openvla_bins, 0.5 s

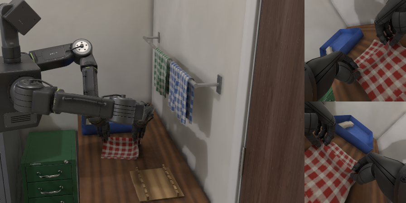R -82 173 1696, -14 94 31, -11 -32 94, 2, tips 14 35 103, 17 49 105, 4 50 104, -11 46 102, -23 47 92. L -210 170 1696, 11 95 31, -14 32 -94, 3, tips 14 -35 102, 17 -49 104, 3 -51 104, -10 -47 102, -23 -49 91. Base. Camera 781, 2 -94 -33

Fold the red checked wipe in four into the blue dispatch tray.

128 101 118 121 130 128 0 128 128 128 128 128 128 128 128 128 128 128 128 128 128 128 128 101 119 121 130 131 0 128 128 128 128 128 128 128 128 128 128 128 128 128 128 128 128 128 128
